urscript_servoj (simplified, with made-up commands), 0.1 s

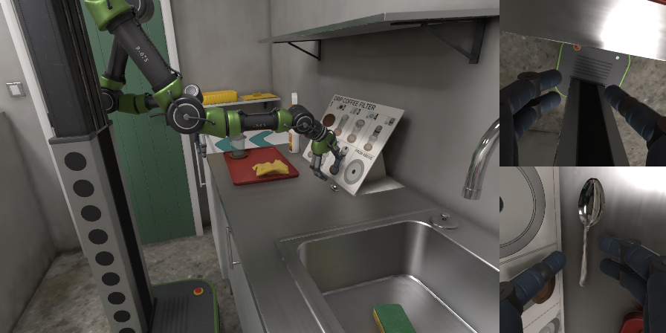R joints -4 20 68 11 -37 165, 694 -160 49, 20 4 -98, -96 -22 -20, 30, tips 0 -25 146, 12 23 147, -12 23 147. L joints -7 -33 128 38 -83 106, 263 130 83, 0 0 -100, 17 -99 0, 40, tips 0 29 146, 12 -28 147, -12 -28 147. Torso joints 816. Base. Camera 306 -1042 453, 12 92 -36, 99 -15 -6
right: servoj([-0.0718, 0.3441, 1.1804, 0.1982, -0.6377, 2.8878])
right: rq_move(194)
right: set_thumb([0.000, -0.025, 0.146])
right: set_index([0.012, 0.023, 0.147])
right: set_middle([-0.012, 0.023, 0.147])
left: servoj([-0.1201, -0.5776, 2.2390, 0.6705, -1.4552, 1.8550])
left: rq_move(175)
left: set_thumb([0.000, 0.029, 0.146])
left: set_index([0.012, -0.028, 0.147])
left: set_middle([-0.012, -0.028, 0.147])
set_torso([0.816])
set_base([0.000, 0.000, 0.0000])

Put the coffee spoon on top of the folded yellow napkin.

right: servoj([-0.0766, 0.3969, 1.1139, 0.1619, -0.7337, 2.9106])
right: rq_move(163)
right: set_thumb([0.000, -0.032, 0.146])
right: set_index([0.012, 0.031, 0.147])
right: set_middle([-0.012, 0.031, 0.147])
left: rq_move(174)
set_base([0.000, 0.000, 0.0001])
